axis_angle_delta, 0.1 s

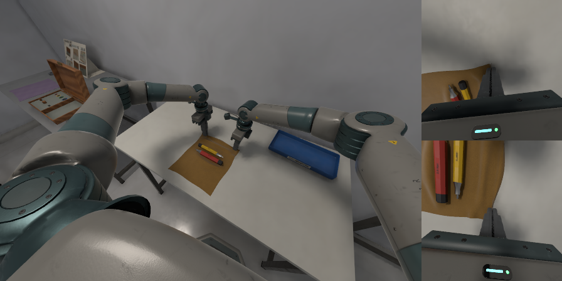R 615 135 864, 1 8 -100, 100 -10 0, 2. L 634 336 864, 0 -9 -100, 100 -10 1, 2. Base. Head 27 49. Camera 125 38 1476, 58 30 -75, 46 -89 0

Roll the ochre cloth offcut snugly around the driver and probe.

right position: -2.1 0.4 2.8; rotation: 0.82 0.57 0.02 0.5; gripper: 0.3
left position: -2.1 0.1 2.8; rotation: -0.35 0.93 0.07 0.5; gripper: 0.5
base: 0.0 0.0 0.0
